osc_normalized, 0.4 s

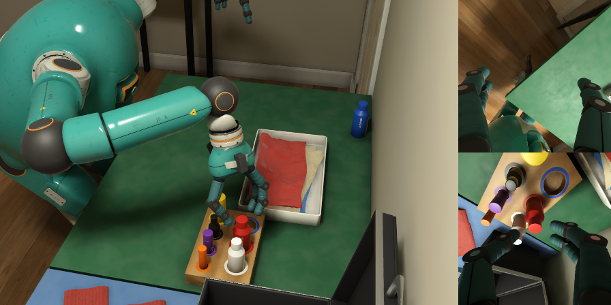R 546 -436 122, 22 -22 -95, 71 70 1, 45, tips 0 -31 145, 12 30 146, -12 31 147. L 382 306 203, 8 0 -100, 71 -71 6, 126, tips 0 75 145, 12 -74 146, -12 -74 146. Base. Camera 677 -1164 847, -16 77 -62, 98 21 0

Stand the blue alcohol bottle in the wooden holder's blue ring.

[0.001, 0.002, 0.038, 0.000, 0.000, 0.000, 0.29, 0.000, 0.000, 0.000, 0.000, 0.000, 0.000, 0.000, 0.000, 0.000, 0.000, 0.000, 0.000, 0.000, 0.000, 0.000, -1.00, 0.000, 0.000, 0.000, 0.000, 0.000, 0.000, 0.000, 0.000, 0.000, 0.000, 0.000, 0.000]
